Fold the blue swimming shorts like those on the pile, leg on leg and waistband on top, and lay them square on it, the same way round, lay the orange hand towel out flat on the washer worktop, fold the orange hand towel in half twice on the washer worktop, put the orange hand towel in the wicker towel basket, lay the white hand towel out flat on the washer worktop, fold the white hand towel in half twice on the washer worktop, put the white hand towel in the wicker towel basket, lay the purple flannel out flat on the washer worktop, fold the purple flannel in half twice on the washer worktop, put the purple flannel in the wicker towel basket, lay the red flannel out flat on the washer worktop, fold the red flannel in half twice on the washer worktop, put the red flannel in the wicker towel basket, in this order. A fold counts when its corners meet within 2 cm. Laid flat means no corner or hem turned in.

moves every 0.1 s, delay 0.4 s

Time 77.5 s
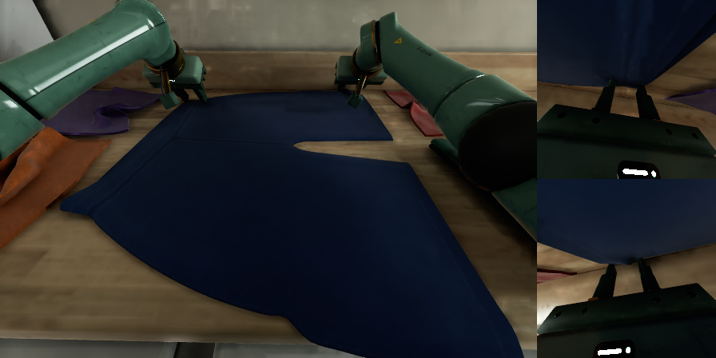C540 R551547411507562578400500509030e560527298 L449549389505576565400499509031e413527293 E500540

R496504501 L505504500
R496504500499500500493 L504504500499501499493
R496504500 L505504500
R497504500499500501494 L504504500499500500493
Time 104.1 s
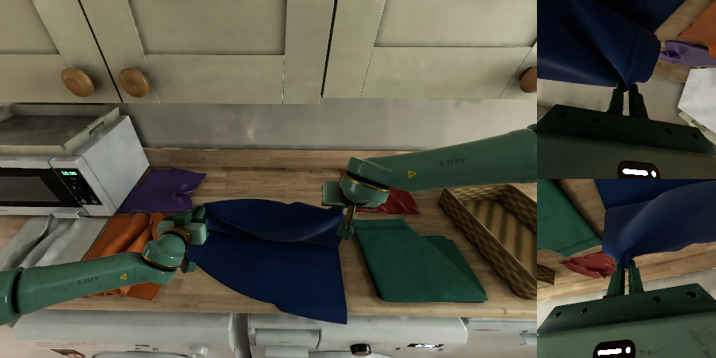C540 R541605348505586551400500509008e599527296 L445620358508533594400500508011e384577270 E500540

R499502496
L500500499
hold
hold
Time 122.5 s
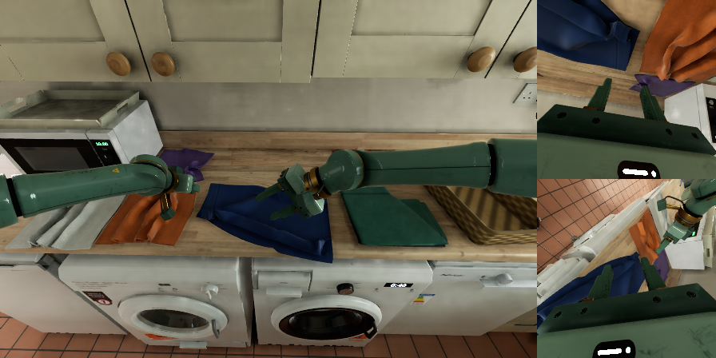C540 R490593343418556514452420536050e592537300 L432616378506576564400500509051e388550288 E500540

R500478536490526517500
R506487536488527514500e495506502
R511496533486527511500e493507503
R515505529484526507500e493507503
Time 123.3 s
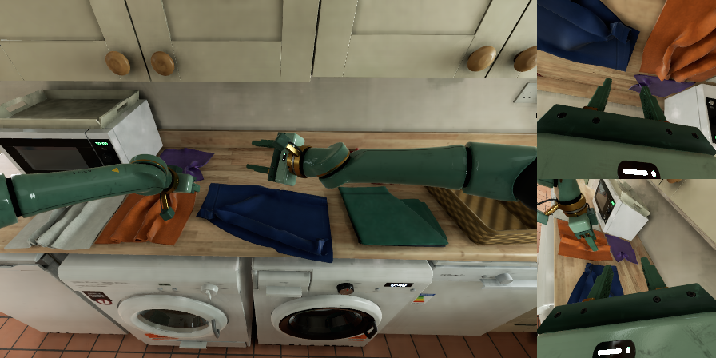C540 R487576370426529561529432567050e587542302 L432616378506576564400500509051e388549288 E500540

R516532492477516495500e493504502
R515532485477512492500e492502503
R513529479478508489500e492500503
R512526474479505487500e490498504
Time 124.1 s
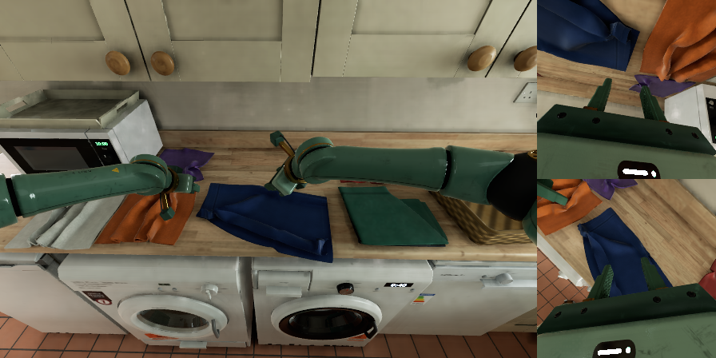C540 R501600366466577554555470578050e582545304 L432616378506576564400500509051e388549288 E500540

R508506470484494488500e490494503
R507503472485493490500e491494503
R506501474487493491500e491496503
R505499478488493492500
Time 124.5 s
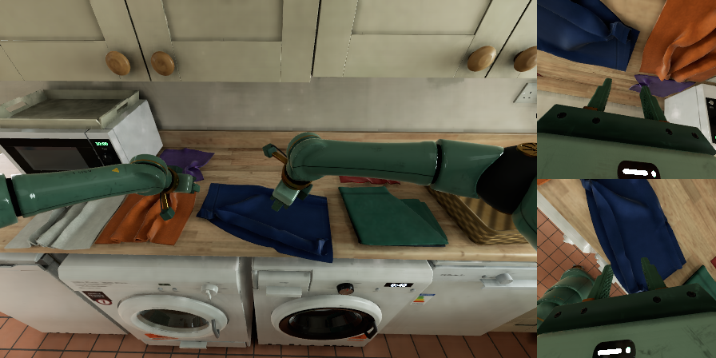C540 R505607353483594531546480587050e578543305 L432616378506576564400500509051e388549288 E500540

R504498481490493494500
R504498484492495495500
R503498488494496496500
R502498492496497498500
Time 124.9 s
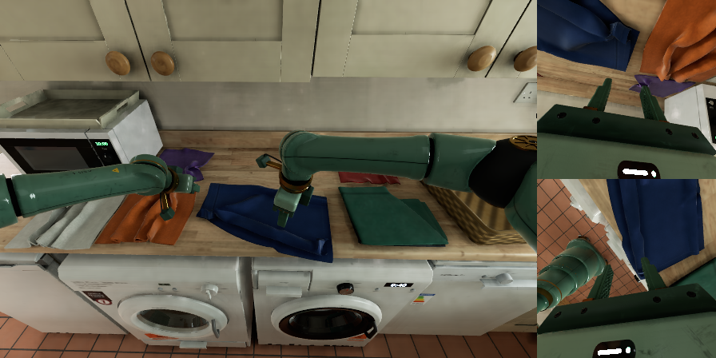C540 R508607342494599511534492594050e575541306 L432616378506576564400500509051e388549288 E500540

R501499495497498499500
hold
hold
hold
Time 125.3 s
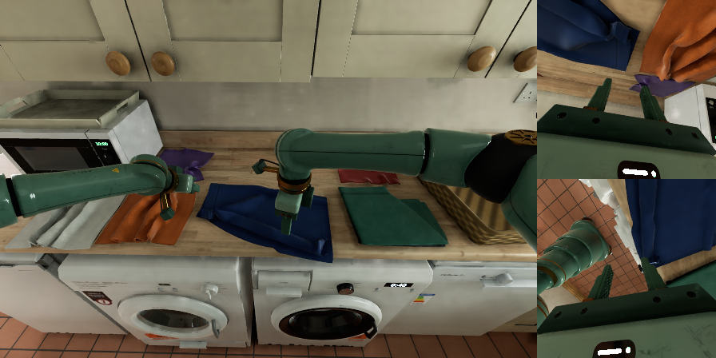C540 R509607337499600501528499596050e574540307 L432616378506576564400500509051e388550288 E500540

hold
L500499498 B501500500
L500499496 B503500500
L500500496 B504500500
L500500495 B505500500
L500500492 B507500500
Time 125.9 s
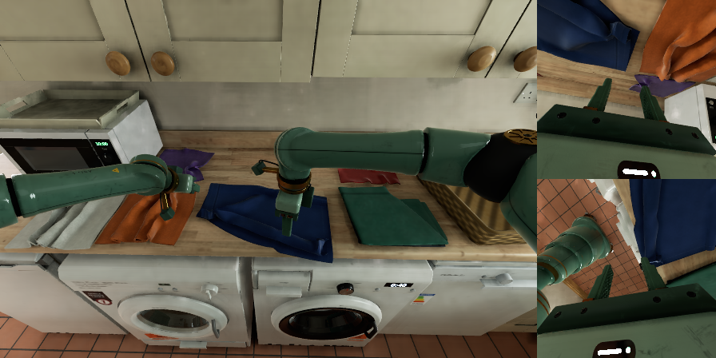C540 R510607336500600500527500596050e573540307 L432616378506576564400500509051e388549288 E500540

L499499491 B509500499
L499500491 B510500499
L500500490 B510500500
L500500488 B511500500
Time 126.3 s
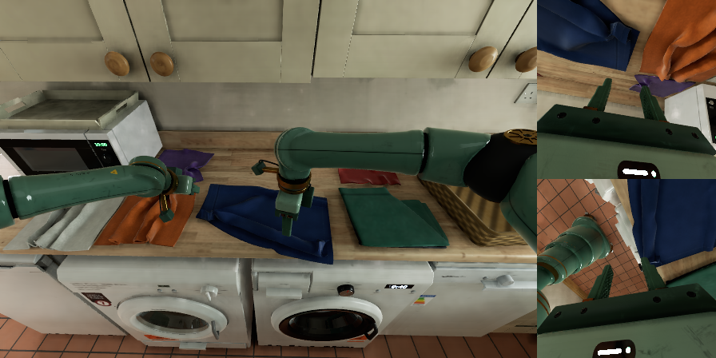C540 R510607336500600500527500596050e573540307 L432616376506576564400500509051e387549287 E500540

R500499499 L499499486 B513500499
L499500486 B514500499
L500501486 B514500500
L500500485 B515500500
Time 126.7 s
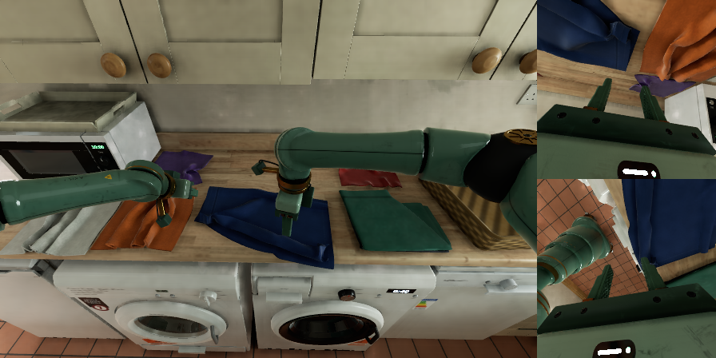C540 R510607336500600500527500596050e573540307 L432616371506576564400500509051e384549285 E500540

L499499483 B516500499
L499500483 B516500499
L499500484 B517500499
L500500483500499500500 B517500500
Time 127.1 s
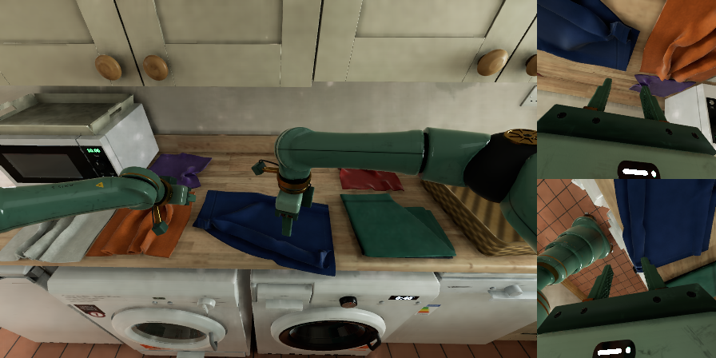C540 R510607336500600500527500596050e573540307 L432616365506576564400500509051e380550282 E500540

L499500483 B517500500
L500500483 B517500499
L499499483 B517500499
L500500483 B517500499
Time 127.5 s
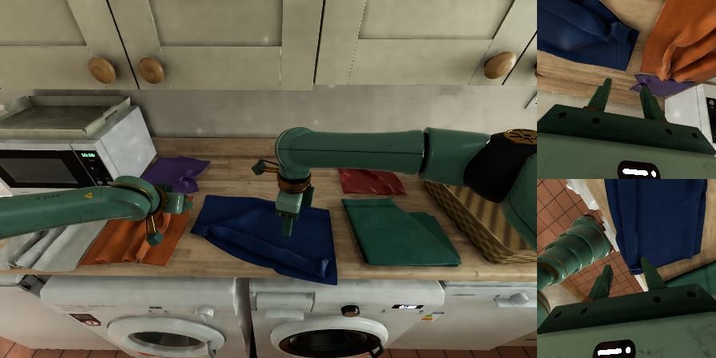C540 R510607337500600500527500596050e573540308 L432616358506576564400500509051e377550278 E500540

L499500483 B516500499
L500500484 B516500500
L500499484 B515499500
L500500485 B514499499
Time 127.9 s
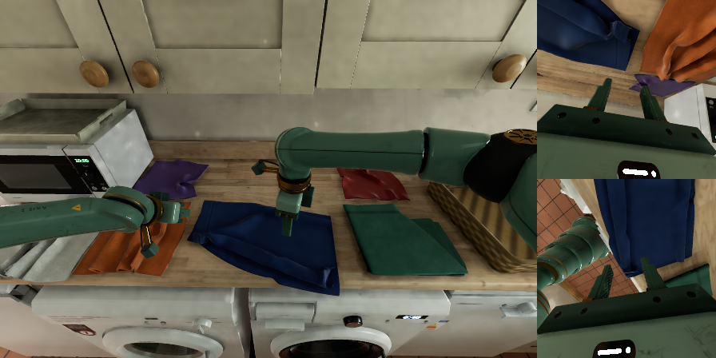C540 R510607337500600500527500596050e573540308 L431616351505576565400500508051e374550274 E500540

L500500486 B514500499
L499500487 B513500500
L499500488 B512500500
L499499489 B511500499
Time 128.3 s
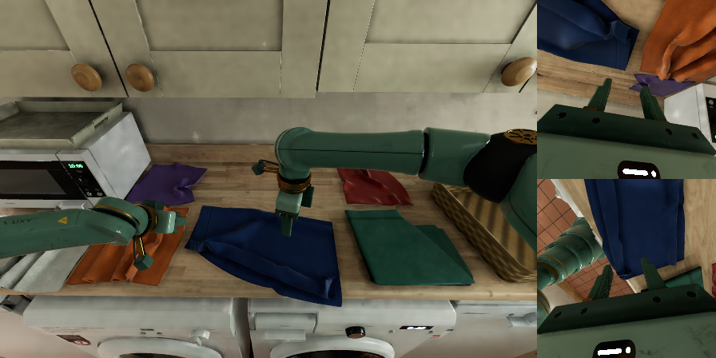C540 R510607336500600500527500596050e574540307 L432616344505576564400500508051e372550270 E500540

L500499490 B509500499
L500500492 B508500500
L500500492 B507500500
L500500494 B506500500
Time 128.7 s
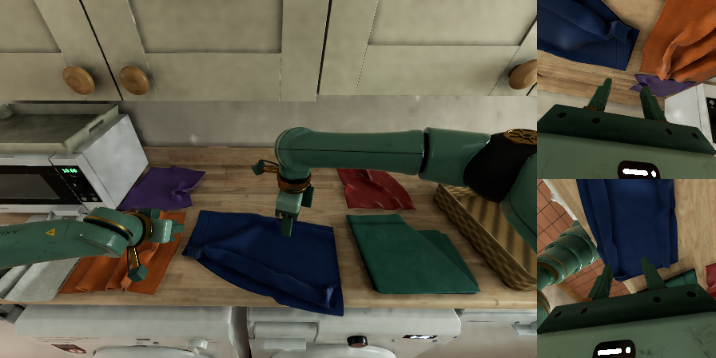C540 R510607336500600500527500596050e574540307 L431616339505576564400501508051e370550267 E500540

L500500495 B504500500
B503500500
hold
L500499499
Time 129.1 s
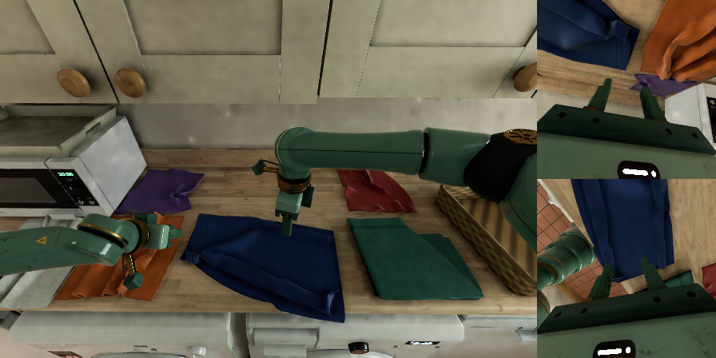C540 R510607336500600500527500596050e573540307 L431616335505576564400500508051e369550266 E500540

hold
hold
hold
E500511
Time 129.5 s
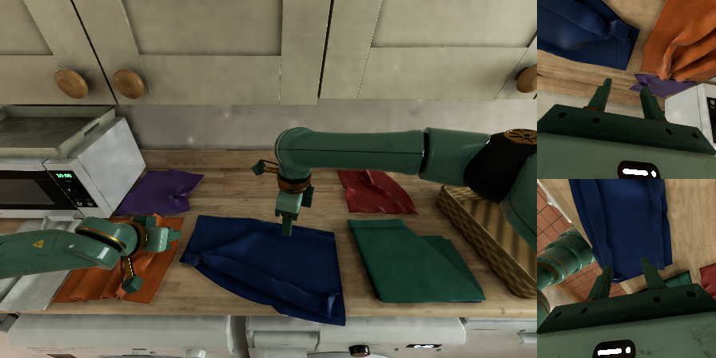C540 R510607336500600500527500596050e573540307 L431616334505576564400500508051e369550265 E500540

E500534
E500556
E500564
E500549
hold
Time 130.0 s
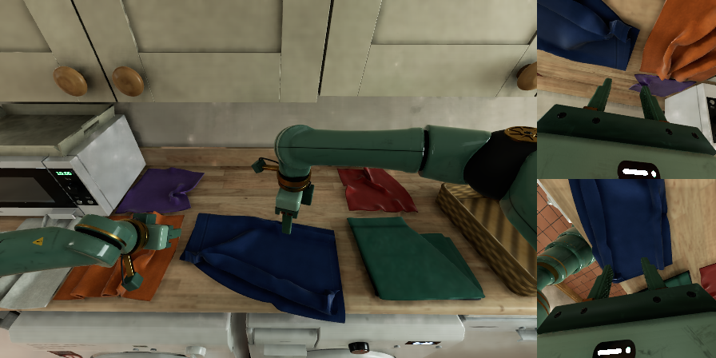C543 R510606337500600500527500596050e573539307 L431615335505576564400500508051e369549265 E500543

hold
hold
hold
hold
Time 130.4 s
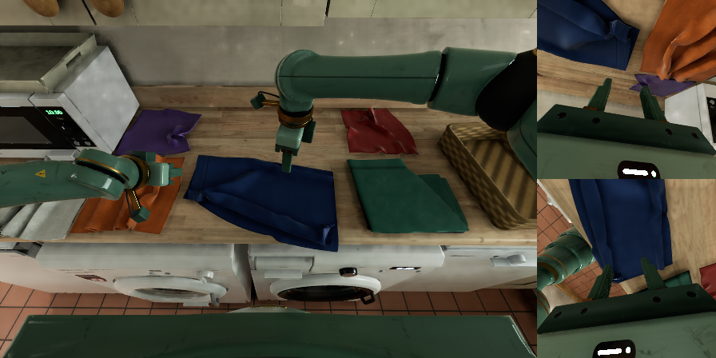C555 R510601341500600500527500596050e573534311 L431611339505576564400500508051e369545269 E500555

hold
R498502499 L500501500499496499500
R496504498499500500500 L501503500497492497500
R495506497498500501500 L501505500495489496500
R493507497498500501503 L501506500494487496500
R492508497498500501500 L501507500494486496500
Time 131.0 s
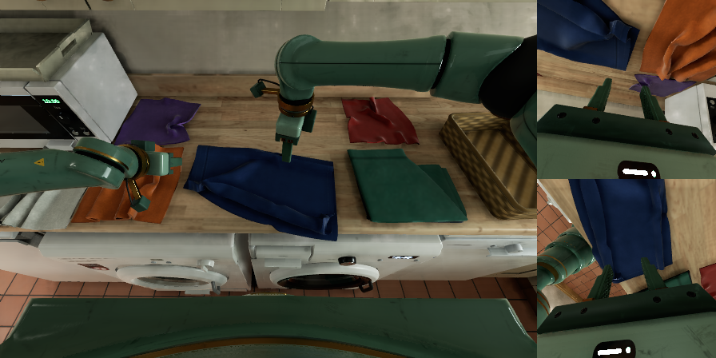C556 R509601341500600500527500596050e573534311 L431610339505576564400501507051e369545270 E500556

R493509497498500501500 L501507500494485495503
R493508497498500501500 L501506499495485495500
R493508497498500500500 L502506500495485496500
R492508497497500500500 L502507500494485496500
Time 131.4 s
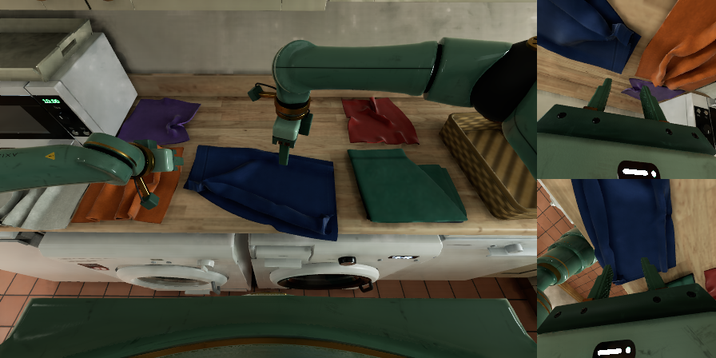C556 R507604340499600497527503596053e570536312 L431613339499581559401506490051e372546274 E500556

R493508497497500501500 L502507499494486495500
R493508497498500501500 L501506499494486495500
R493508497498501501503 L502506499494485495500
R492508497498501501500 L502506500494485495500
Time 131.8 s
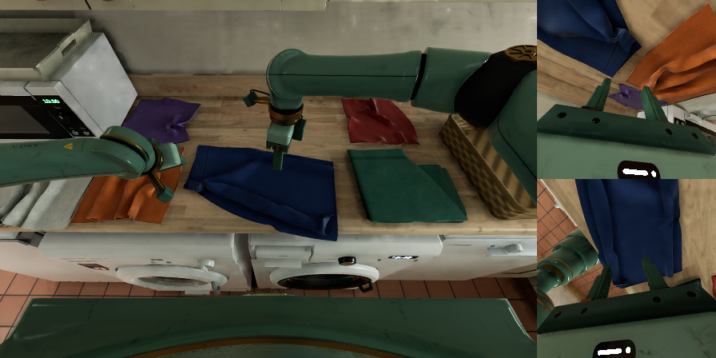C556 R504607339498600494527506596053e568539312 L432616339493585552405511470054e375548278 E500556

R492508497498500501500 L502507499494486495503
R492508497498500501500 L502507499494486495500
R493508497498500501500 L502506499494485495500
R493508497498500501500 L503506499494485496500
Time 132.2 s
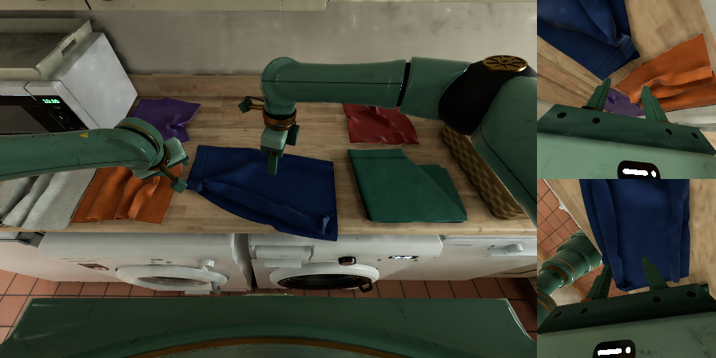C556 R501612338497599490528511595056e564542312 L433619339489590541417515446054e379549282 E500556

R493508497498500500500 L503506500494486496500
R493508497498500500500 L502506500494486495500
R493508497498500501503 L503506499494486495500
R492507497498500501500 L503506499494485495500
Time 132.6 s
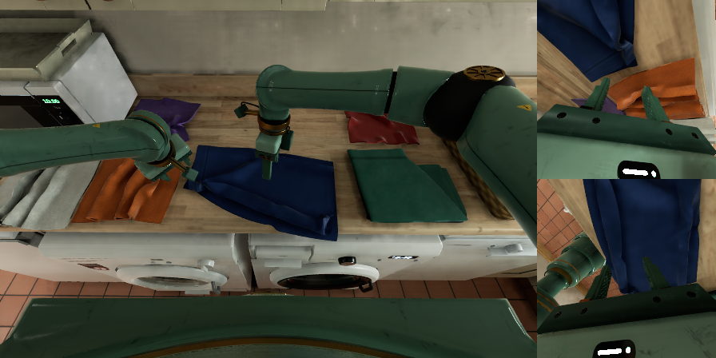C556 R497615337496599486527514595056e561545312 L433622339488594531432515428057e382550285 E500556

R493508497498500501500 L503506499494485495503
R493508496498500501500 L503506499494486495500
R493508497498500501500 L503506499494486495500
R493508497498500501500 L503505500495486495500
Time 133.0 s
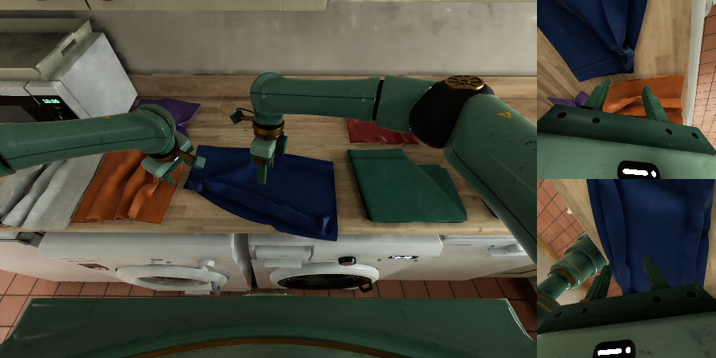C556 R494619336495598483527518594059e557548311 L435625339490597520450512414057e385551288 E500556

R493508497498500501500 L504505500495486495500
R494506497498500500500 L503505499495487496500
R494505497 L502504499495489497500
R495505498499500500500 L502503500497492497500
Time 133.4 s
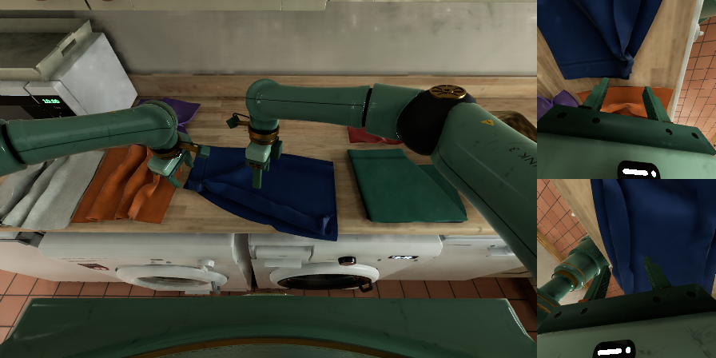C556 R491623335494598480527521594059e553551310 L436628339494599509471507405060e387552289 E500556

R497503499 L502502500498495498500
R499501499 L501501499499497499500
hold
hold
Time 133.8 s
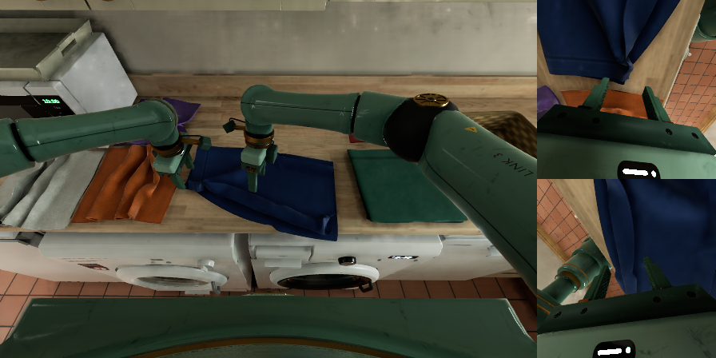C556 R488626334494597477527524593059e550553309 L437630339499600501489501401060e388553290 E500556

hold
R498506500 L501504500
R497512500 L501510500
R495519500 L501515500
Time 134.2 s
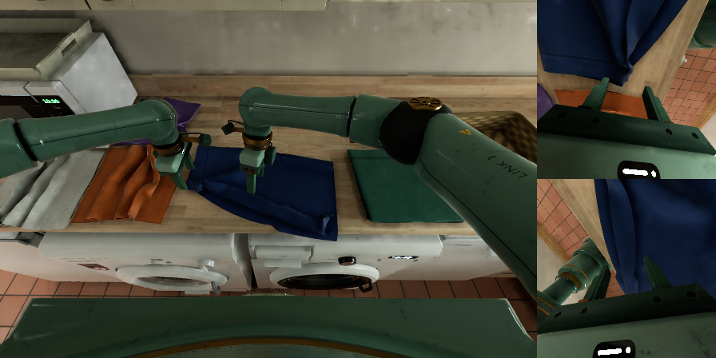C556 R488626333494597477527524593059e549554309 L437630339500600500493500400060e388553290 E500556

R495522500 L501518501
R495521500 L502517500
R495517500 L502514500e505504502
R497513500 L501511500
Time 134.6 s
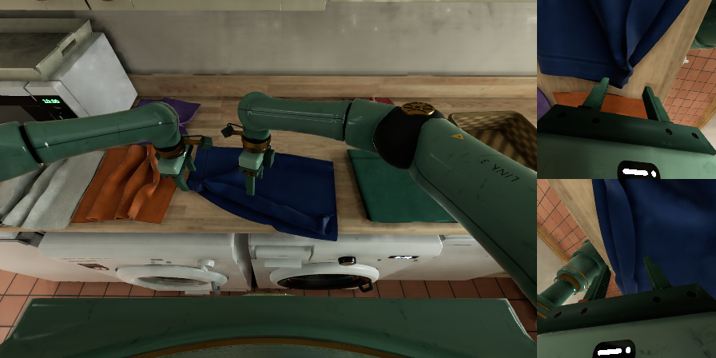C556 R487631334494597476527525593059e546557308 L437634339500600500492500400060e389556291 E500556

R498509499 L500507501
R499505499
L501500499
L501500499
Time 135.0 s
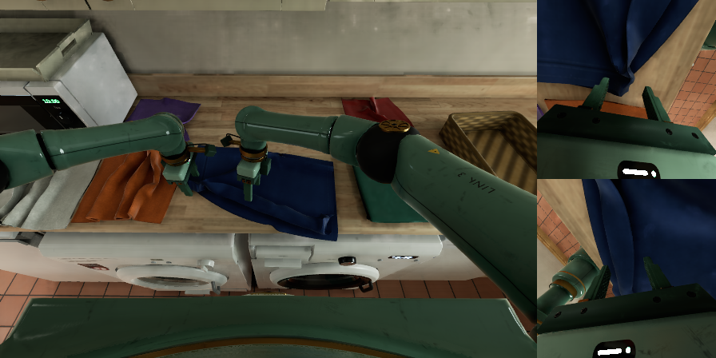C556 R485638334494597476527525593059e542561306 L438640339500600500492500400060e391558291 E500556

hold
hold
L500499500
hold
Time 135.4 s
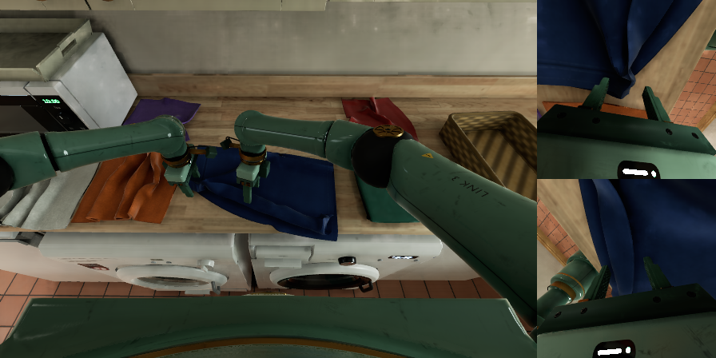C556 R484640334494597476527524593059e540562305 L438642340500600500492500400060e392559291 E500556

hold
L500499500
hold
hold
hold
L500499500500500500486
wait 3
L500500499500500500485
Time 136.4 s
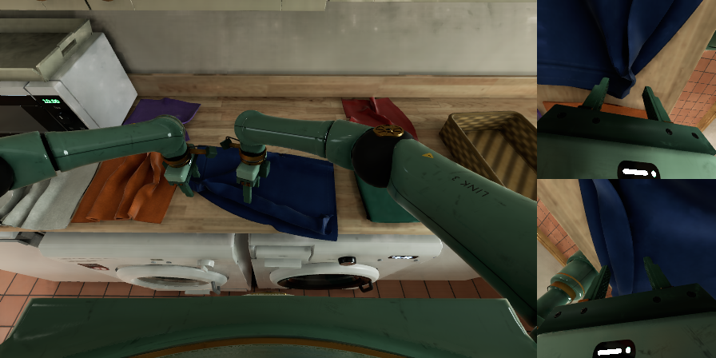C556 R484640334494597477527524593059e540562305 L438642340500600500492500400059e392559291 E500556

hold
hold
hold
L500499500500500500484
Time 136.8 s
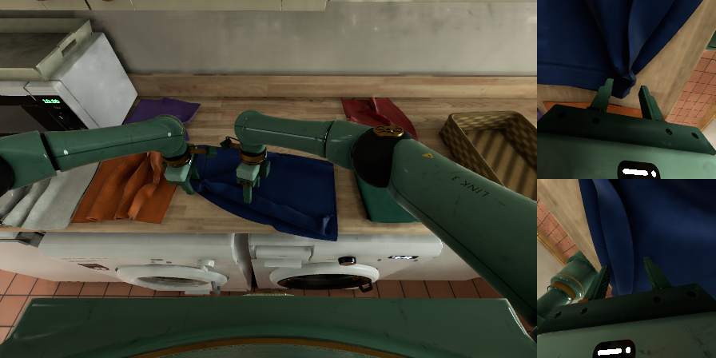C556 R484640334494597477527524593059e540562305 L438642340500600500492500400031e392559291 E500556

hold
hold
hold
L500500499500500500493
L500500499500500500493
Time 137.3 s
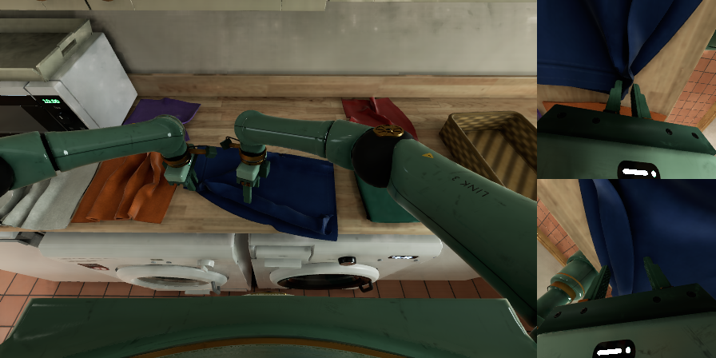C556 R484640334494597477527524593059e540562305 L438642340500600500492500400015e392559291 E500556

L500500500500500500495
hold
hold
hold
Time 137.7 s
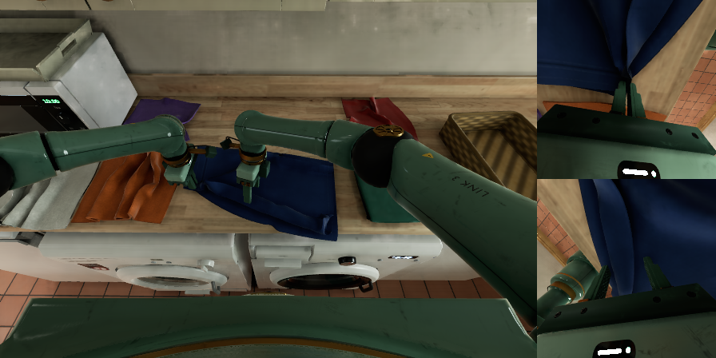C556 R484640334494597477527524593059e540562305 L438642340500600500492500400005e392559291 E500556

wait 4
R500500500
R500502500
R500503500
R500504499
R500504499
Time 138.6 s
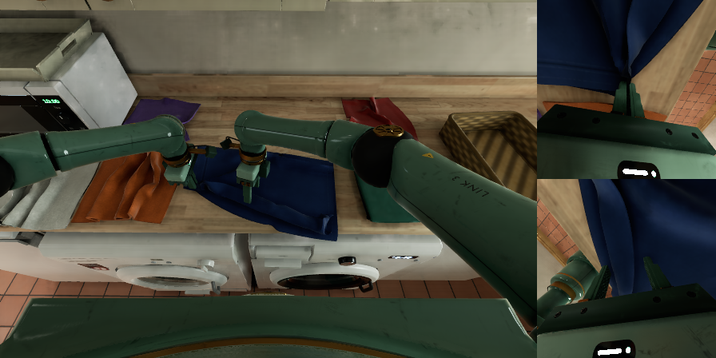C556 R484640334494597477527524593059e540562305 L438642340500600500492500400003e392559291 E500556

R500504499
R500503500
R500504500
R500504499
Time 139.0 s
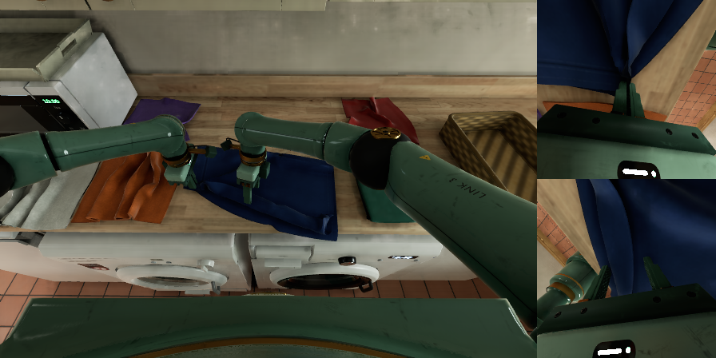C556 R484642334494597477527524593059e539563304 L438642340500600500492500400003e392559291 E500556

R500503499
R500503500
R500504500
R500499499
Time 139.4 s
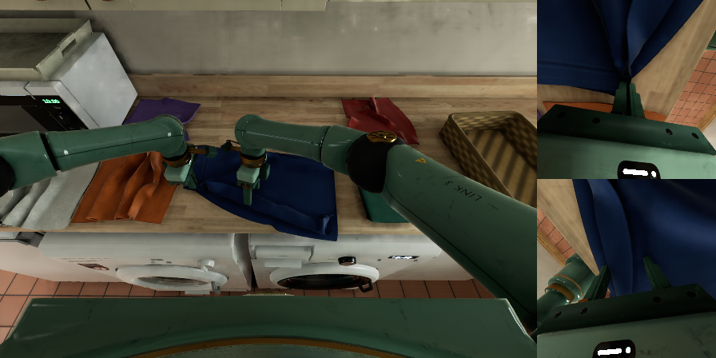C556 R484644334494597476527524593059e538564303 L438642340500600500492500400003e392559291 E500556

hold
hold
hold
hold
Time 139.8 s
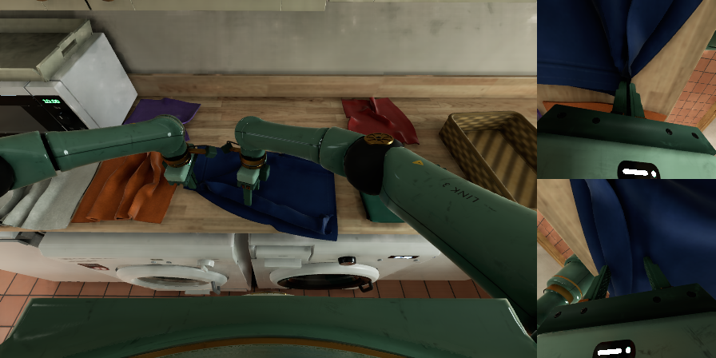C556 R484644334494597477527524593059e538565303 L438642340500600500492500400003e392559292 E500556

hold
R500499497499501501500
R498498493499501501504
R497498489
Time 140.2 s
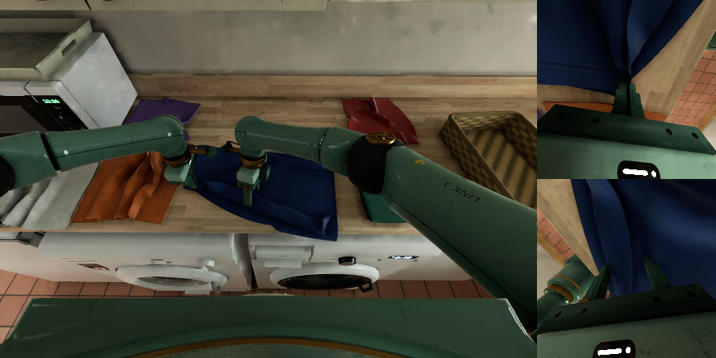C556 R484644334494597477527524593059e538565303 L438642340500600500492500400003e392559291 E500556

R496499486500500500503
R496499486
R497499486500500500503
R496499486
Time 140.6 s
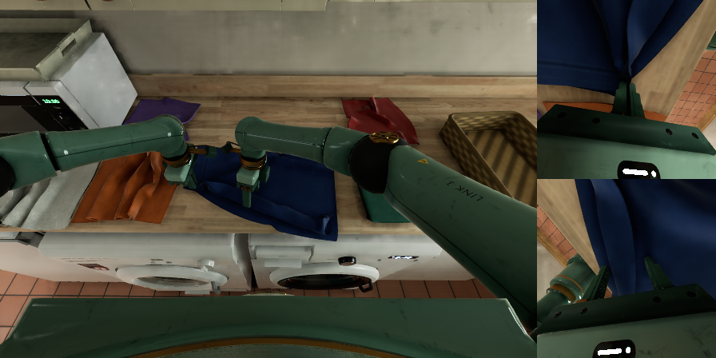C556 R483644331493597476528525593063e540565304 L438642340500600500492500400003e392559291 E500556

R495499485
R496499485
R496499486499500500506
R496499486
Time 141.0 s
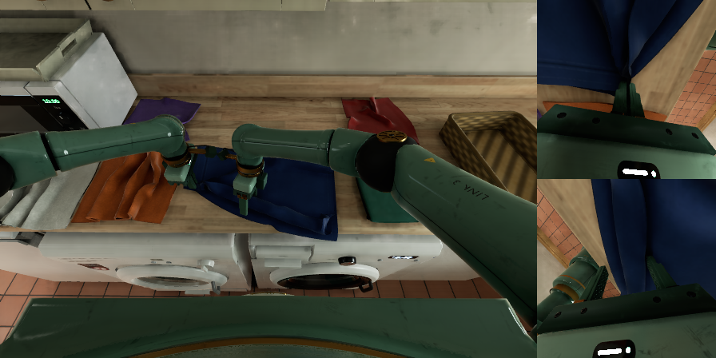C556 R482644326493597477528525593068e543565304 L438642340500600500492500400003e392559291 E500556

R496499486
R496498486
R495498486500500501505
R496498488
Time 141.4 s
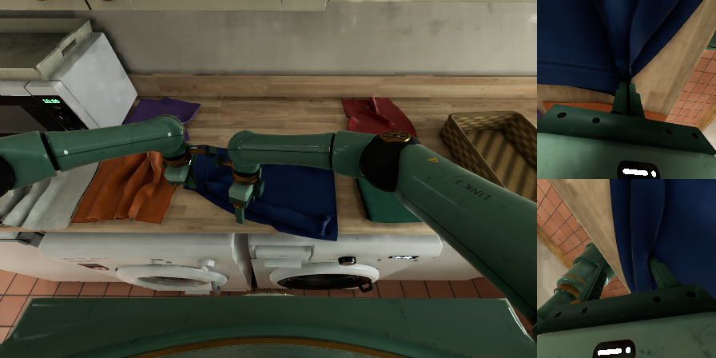C556 R480643320493597476528525593074e545565304 L438642340500600500492500400003e392559291 E500556

R497498490
R498498492
R499499494
hold
